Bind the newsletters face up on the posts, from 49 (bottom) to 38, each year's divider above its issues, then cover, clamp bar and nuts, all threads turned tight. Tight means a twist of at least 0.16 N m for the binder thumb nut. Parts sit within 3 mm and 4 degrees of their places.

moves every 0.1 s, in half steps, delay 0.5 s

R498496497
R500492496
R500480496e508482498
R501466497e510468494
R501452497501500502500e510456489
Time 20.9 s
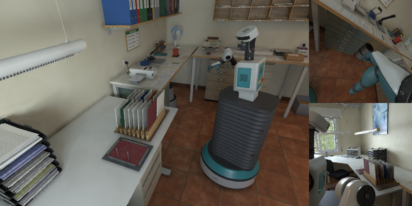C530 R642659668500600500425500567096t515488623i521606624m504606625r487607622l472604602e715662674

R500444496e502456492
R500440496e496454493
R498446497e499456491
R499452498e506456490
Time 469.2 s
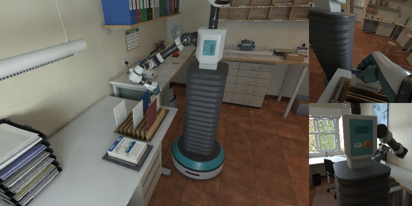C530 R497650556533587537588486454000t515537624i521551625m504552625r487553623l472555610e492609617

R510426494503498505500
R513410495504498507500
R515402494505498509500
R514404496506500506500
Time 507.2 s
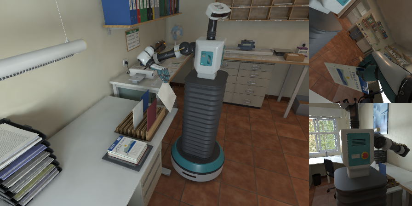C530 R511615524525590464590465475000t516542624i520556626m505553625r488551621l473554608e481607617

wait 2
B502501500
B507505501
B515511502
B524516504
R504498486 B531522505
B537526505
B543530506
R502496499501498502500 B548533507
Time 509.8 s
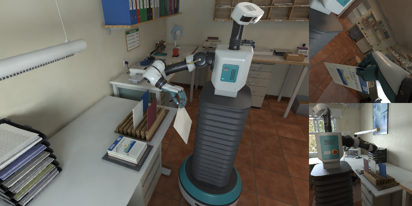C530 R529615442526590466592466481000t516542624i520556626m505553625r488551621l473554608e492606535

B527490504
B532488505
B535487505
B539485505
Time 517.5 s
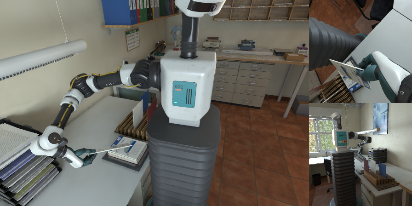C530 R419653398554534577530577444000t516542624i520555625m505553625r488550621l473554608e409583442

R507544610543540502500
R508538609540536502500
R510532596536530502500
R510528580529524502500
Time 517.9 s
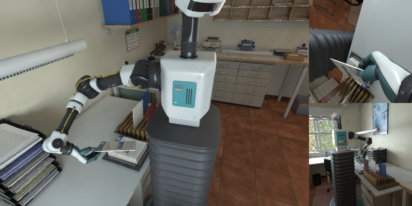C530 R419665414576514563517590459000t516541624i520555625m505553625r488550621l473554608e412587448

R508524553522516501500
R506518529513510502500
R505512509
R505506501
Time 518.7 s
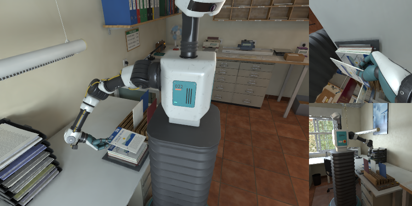C530 R422680447596495528506600497000t516541624i520555625m505553625r488550621l473554608e421596458

R501494497501500497500
hold
R503496498
hold
hold
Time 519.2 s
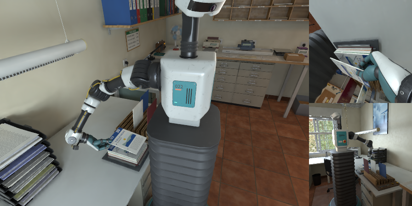C530 R422682447596495528506600497000t516541624i520555625m505553625r488550621l473554608e421598458

R501498497
R501500497497500499500
R500504496496502498500
R501506497496502498500
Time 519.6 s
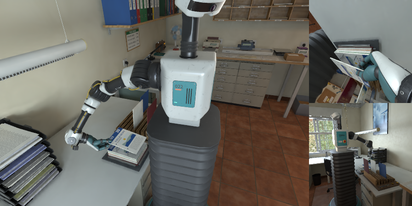C530 R422682447596494528507600497000t515541624i521555625m505553625r488550621l473554608e422598458

R501510497495502496500
R501512497496502498500
R502512496
R505512497501500502500
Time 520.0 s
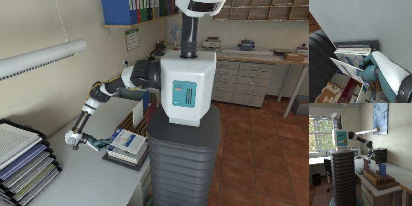C530 R422682447596494528507600496000t515541624i521555625m505553625r488550621l473554608e422599457

R503510498501498506500
R503512498501498509500
R502510499499500514500
R502508499497500518500i499480490
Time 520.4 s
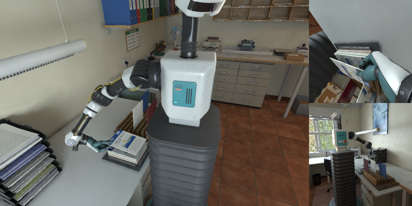C530 R421685447596493526509599493000t515541624i521555625m505553625r488550621l473554608e424604455

R502506499494498522500
R502504496493498520500
R504500495492498521500t499534482i499482491r501495498
R504500495492500521500
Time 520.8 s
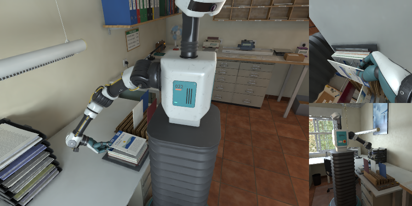C530 R421688447596498527504600494000t515540625i521553624m505552625r488550621l473554608e425606455

R504498495493500520500
R506498494495500515500
R508498493495498512500
hold
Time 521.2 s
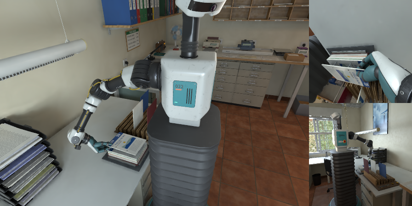C530 R421689447595512528490599491000t514539625i520552624m505552625r488552622l473554608e422597459

hold
hold
hold
R504500495501502497500
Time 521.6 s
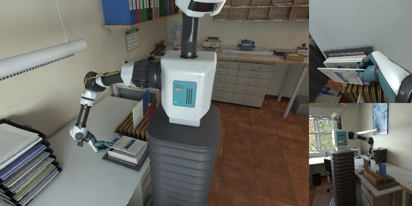C530 R421690447593524528479597486000t513539625i521551624m505553625r487555623l473554608e417585460

R502498496502502492500
R501498497505502488500
R502498499506502483500
R503498498507502480500
R505498497507502477500
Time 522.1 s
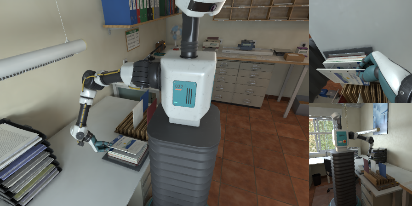C530 R421690447592526528477596485000t513539625i521551624m505553625r487555623l473554608e416583459

R508498498509502476500
R511494498506502475500
R512488497505502476500
R514482496501502478500
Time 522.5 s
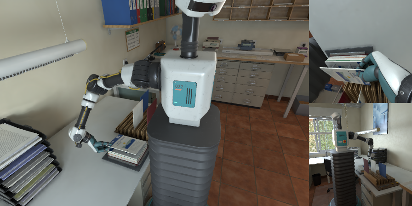C530 R421690447595517528486598488000t513539625i521551624m505553625r488554623l473554608e419589460

R511478496500500484500
R508476498
R505476497500500496500
R503480498
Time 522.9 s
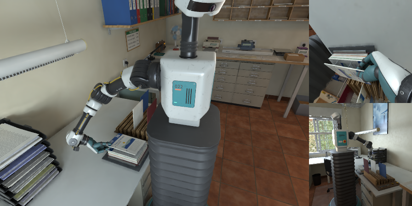C530 R420689447596502527500600493000t513539625i521551624m505552625r488552622l473554608e424602457

R502484496
R503490498501500497500
hold
hold
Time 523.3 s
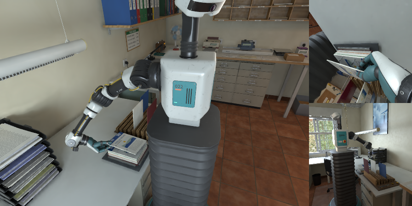C530 R422685447596494527508599493000t513539625i521552624m505552625r488552622l473554608e425605455

R502494499
hold
hold
hold
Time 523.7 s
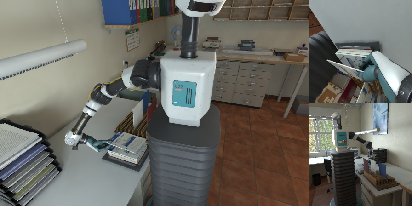C530 R422683446596493526510599493000t513539625i521552624m505552625r488552622l473554608e423602456

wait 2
R503494498503500501500
hold
R503494498506500503500
R502496496511498503500
R502496496514498504500
R502496496514498504500
R503496498514498504500
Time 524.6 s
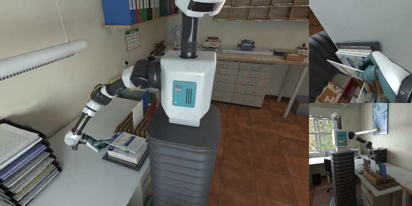C530 R422683447596492526510599493000t513539625i521552624m505552625r488552622l473554608e423603456

R503496498513500502500
R503496498510500501500
hold
hold
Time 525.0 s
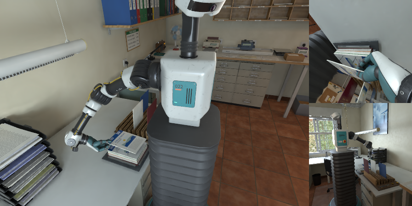C530 R422683446596493527508600499000t513539625i521552624m505552625r488552622l473554608e423602456

hold
hold
hold
hold
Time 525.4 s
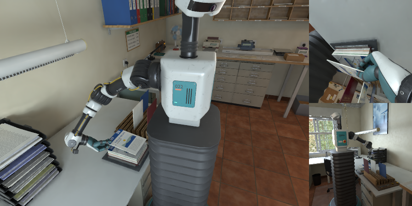C530 R422683446596493526506600507000t513539625i521552624m505552625r488552622l473554608e424603456

R503498498
R503500498502500499500
R502502496
R502504496503498501500
R502506496
R503510498
R503512498500500504500
R502512499501500509500
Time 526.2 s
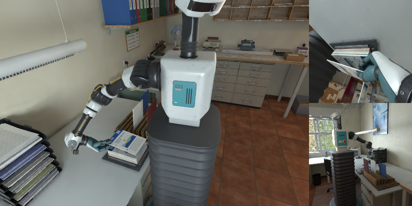C530 R422684446596492527506599508000t513539625i521552624m505552625r488552622l473554608e424604456

R500508500499498514500
R500508500498498517500
R500506500496498521500
R499504498494498522500
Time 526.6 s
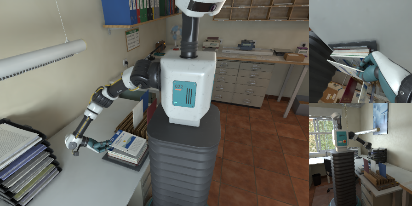C530 R422686446596492527505599509000t513539625i521552624m505552625r488552622l473554608e425607455

R501502497492498521500i498485492
R501500497492498521500r501493497
R501498497492498521500r501492496
R501498497492498521500
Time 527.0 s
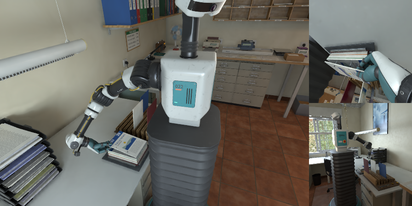C530 R422689446596501528497600509000t513539625i521551624m505552625r488552622l473554608e425604457

R502498496492498518500
R503498498495498515500
R505498497496500509500
R505498497497500506500
